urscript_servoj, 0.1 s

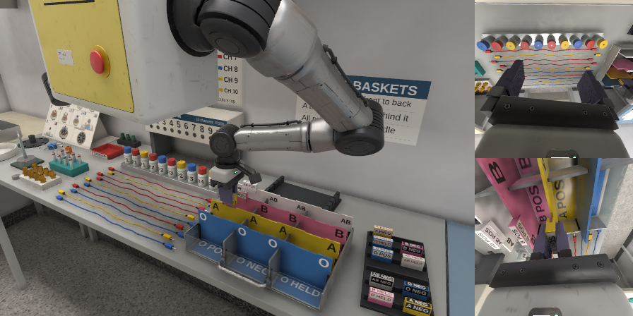R joints 52 21 -111 118 42 -81 13, 239 -34 136, 0 0 -100, -100 -9 0, 12. L joints 10 56 -14 122 61 -102 32, 393 369 310, 6 -6 -100, -6 -100 5, 94. Torso joints 606. Base. Camera -354 -528 609, 72 56 -41, 61 -79 -1
servoj([0.9052, 0.3693, -1.9292, 2.0609, 0.7284, -1.4180, 0.2197]) # right
rq_move(222) # right
servoj([0.1816, 0.9704, -0.2376, 2.1348, 1.0632, -1.7794, 0.5592]) # left
rq_move(0) # left
set_torso([0.606])
set_base([0.000, 0.000, 0.0000])

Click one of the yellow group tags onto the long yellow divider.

servoj([0.8957, 0.3717, -1.9355, 2.0464, 0.7152, -1.4025, 0.2130]) # right
rq_move(254) # right
